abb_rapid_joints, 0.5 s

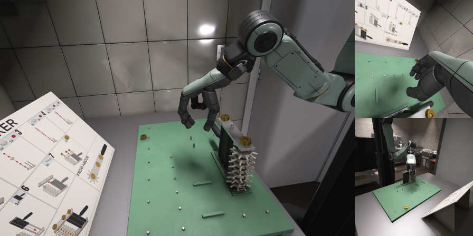R joints -15 8 116 -26 -97 37, 579 57 181, -1 0 -100, 85 -52 -1, 34, tips 19 30 148, 31 83 150, 8 83 150, -13 49 80. Torso joints 816. Base. Camera 631 481 422, 2 -89 -46, -100 0 -4
MoveAbsJ [-15.1,8.2,115.8,-25.9,-96.5,37.3], vmax, fine, tool0;
g_MoveTo 34.3;
Set_thumb [19.1,29.6,148.2];
Set_index [30.9,82.7,149.7];
Set_middle [7.7,83.3,149.8];
Set_ring [-13.3,48.6,79.7];
Set_torso [815.7];
Set_base [0.0,0.0,0.0];

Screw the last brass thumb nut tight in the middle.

MoveAbsJ [-3.8,15.5,97.2,-20.7,-81.6,32.8], vmax, fine, tool0;
g_MoveTo 34.2;
Set_thumb [19.3,29.5,148.2];
Set_index [30.8,82.4,149.6];
Set_middle [8.5,82.9,149.1];
Set_ring [-13.2,48.0,79.1];
Set_base [0.1,0.0,0.0];
